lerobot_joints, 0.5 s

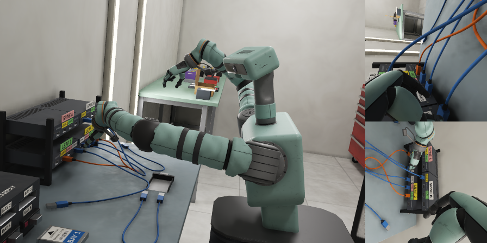R joints 87 109 -30 120 128 -98 29, 440 -353 314, 28 -41 -87, 83 56 0, 26, tips 13 12 104, 13 66 105, 5 36 62. L joints 107 23 -80 57 104 -44 -33, 684 -110 99, 59 0 -81, 0 100 0, 22, tips 13 -15 105, 13 -63 106, 5 -37 62. Torso joints 169. Base. Camera 204 1256 561, 10 -97 -23, -98 -13 11
{"right_j1.pos": 86.6, "right_j2.pos": 109.2, "right_j3.pos": -29.9, "right_j4.pos": 120.2, "right_j5.pos": 127.7, "right_j6.pos": -97.8, "right_j7.pos": 28.6, "right_grip.pos": 32, "right_thumb_x.pos": 12.9, "right_thumb_y.pos": 12.3, "right_thumb_z.pos": 104.2, "right_index_x.pos": 12.6, "right_index_y.pos": 65.8, "right_index_z.pos": 104.9, "right_middle_x.pos": 5.5, "right_middle_y.pos": 36.3, "right_middle_z.pos": 62.2, "left_j1.pos": 107.0, "left_j2.pos": 23.0, "left_j3.pos": -79.9, "left_j4.pos": 56.5, "left_j5.pos": 104.4, "left_j6.pos": -43.7, "left_j7.pos": -33.0, "left_grip.pos": 27, "left_thumb_x.pos": 12.8, "left_thumb_y.pos": -15.5, "left_thumb_z.pos": 104.7, "left_index_x.pos": 13.0, "left_index_y.pos": -63.2, "left_index_z.pos": 105.7, "left_middle_x.pos": 5.2, "left_middle_y.pos": -36.7, "left_middle_z.pos": 61.9, "t1.pos": 169.2, "forward.pos": 0.0, "left.pos": 0.0, "turn_left.pos": 0.0}

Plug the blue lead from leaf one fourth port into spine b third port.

{"right_j1.pos": 88.2, "right_j2.pos": 104.1, "right_j3.pos": -29.5, "right_j4.pos": 120.7, "right_j5.pos": 126.8, "right_j6.pos": -101.0, "right_j7.pos": 31.5, "right_grip.pos": 32, "right_thumb_x.pos": 13.0, "right_thumb_y.pos": 12.3, "right_thumb_z.pos": 104.5, "right_index_x.pos": 12.8, "right_index_y.pos": 65.9, "right_index_z.pos": 104.8, "right_middle_x.pos": 5.5, "right_middle_y.pos": 36.3, "right_middle_z.pos": 62.0, "left_j1.pos": 121.7, "left_j2.pos": 32.1, "left_j3.pos": -85.0, "left_j4.pos": 68.8, "left_j5.pos": 105.8, "left_j6.pos": -53.2, "left_j7.pos": -6.9, "left_grip.pos": 32, "left_thumb_x.pos": 12.8, "left_thumb_y.pos": -12.6, "left_thumb_z.pos": 104.3, "left_index_x.pos": 12.8, "left_index_y.pos": -65.6, "left_index_z.pos": 105.5, "left_middle_x.pos": 5.2, "left_middle_y.pos": -36.7, "left_middle_z.pos": 62.4, "t1.pos": 167.4, "forward.pos": 0.1, "left.pos": 0.0, "turn_left.pos": 0.0}
